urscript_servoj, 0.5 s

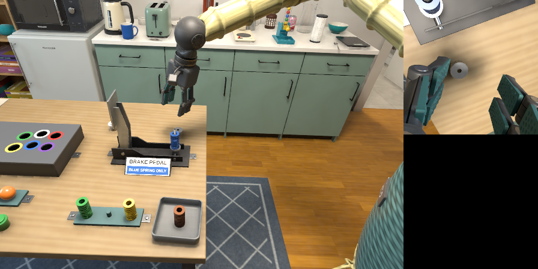R joints 114 34 63 105 96 65 -24, 764 -79 986, 22 5 -97, 98 1 22, 59. Torso joints 620. Camera 278 444 1402, 47 -65 -60, -79 -61 3
servoj([1.9870, 0.5941, 1.0935, 1.8250, 1.6745, 1.1387, -0.4113])
rq_move(120)
set_torso([0.620])

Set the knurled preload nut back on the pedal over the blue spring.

servoj([1.8831, 0.5462, 1.0952, 1.6719, 1.8185, 1.2514, -0.9645])
rq_move(110)
